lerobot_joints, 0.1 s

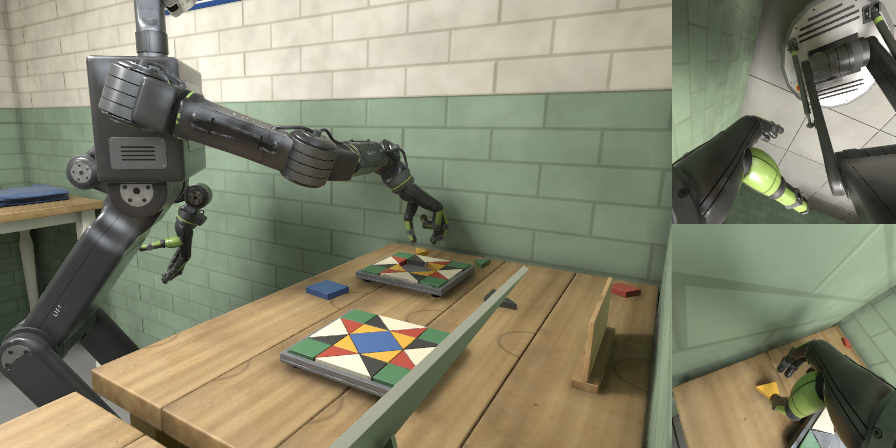R joints 69 7 -78 64 34 -72 67, 629 -8 863, 0 0 -100, 99 -12 0, 33, tips 15 23 124, 23 71 126, 6 71 125, -10 40 66, -21 39 60. L joints -60 3 -2 141 0 -108 26, -62 193 755, -86 -22 -46, -38 -32 87, 96, tips 15 12 123, 21 -106 124, 4 -106 125, -13 -107 122, -28 -104 102. Torso joints 422. Base. Camera 298 -1105 1135, 10 97 -21, 99 -10 0
{"right_j1.pos": 69.3, "right_j2.pos": 7.1, "right_j3.pos": -78.1, "right_j4.pos": 63.7, "right_j5.pos": 33.8, "right_j6.pos": -72.3, "right_j7.pos": 67.4, "right_grip.pos": 34, "right_thumb_x.pos": 15.0, "right_thumb_y.pos": 22.8, "right_thumb_z.pos": 124.4, "right_index_x.pos": 23.4, "right_index_y.pos": 70.7, "right_index_z.pos": 125.6, "right_middle_x.pos": 6.0, "right_middle_y.pos": 70.6, "right_middle_z.pos": 125.3, "right_ring_x.pos": -10.0, "right_ring_y.pos": 40.2, "right_ring_z.pos": 66.5, "right_little_x.pos": -21.2, "right_little_y.pos": 39.1, "right_little_z.pos": 60.0, "left_j1.pos": -60.3, "left_j2.pos": 2.8, "left_j3.pos": -2.2, "left_j4.pos": 141.0, "left_j5.pos": 0.0, "left_j6.pos": -107.8, "left_j7.pos": 26.0, "left_grip.pos": 100, "left_thumb_x.pos": 15.0, "left_thumb_y.pos": 12.0, "left_thumb_z.pos": 123.1, "left_index_x.pos": 21.1, "left_index_y.pos": -105.7, "left_index_z.pos": 124.2, "left_middle_x.pos": 4.0, "left_middle_y.pos": -106.2, "left_middle_z.pos": 125.3, "left_ring_x.pos": -12.5, "left_ring_y.pos": -106.9, "left_ring_z.pos": 121.5, "left_little_x.pos": -28.1, "left_little_y.pos": -104.4, "left_little_z.pos": 102.2, "t1.pos": 422.1, "forward.pos": 0.0, "left.pos": 0.0, "turn_left.pos": 0.0}

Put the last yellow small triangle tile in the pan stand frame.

{"right_j1.pos": 69.0, "right_j2.pos": 6.7, "right_j3.pos": -78.2, "right_j4.pos": 63.4, "right_j5.pos": 33.1, "right_j6.pos": -72.9, "right_j7.pos": 68.7, "right_grip.pos": 34, "right_thumb_x.pos": 15.1, "right_thumb_y.pos": 22.7, "right_thumb_z.pos": 124.6, "right_index_x.pos": 23.3, "right_index_y.pos": 70.8, "right_index_z.pos": 125.5, "right_middle_x.pos": 6.0, "right_middle_y.pos": 70.8, "right_middle_z.pos": 125.4, "right_ring_x.pos": -10.0, "right_ring_y.pos": 40.2, "right_ring_z.pos": 66.6, "right_little_x.pos": -20.9, "right_little_y.pos": 39.2, "right_little_z.pos": 60.1, "left_j1.pos": -60.3, "left_j2.pos": 2.8, "left_j3.pos": -2.2, "left_j4.pos": 141.0, "left_j5.pos": 0.0, "left_j6.pos": -107.8, "left_j7.pos": 26.0, "left_grip.pos": 100, "left_thumb_x.pos": 15.0, "left_thumb_y.pos": 11.9, "left_thumb_z.pos": 123.1, "left_index_x.pos": 21.1, "left_index_y.pos": -105.6, "left_index_z.pos": 124.2, "left_middle_x.pos": 4.0, "left_middle_y.pos": -106.2, "left_middle_z.pos": 125.3, "left_ring_x.pos": -12.6, "left_ring_y.pos": -106.9, "left_ring_z.pos": 121.5, "left_little_x.pos": -28.1, "left_little_y.pos": -104.4, "left_little_z.pos": 102.2, "t1.pos": 422.1, "forward.pos": 0.0, "left.pos": 0.0, "turn_left.pos": 0.0}
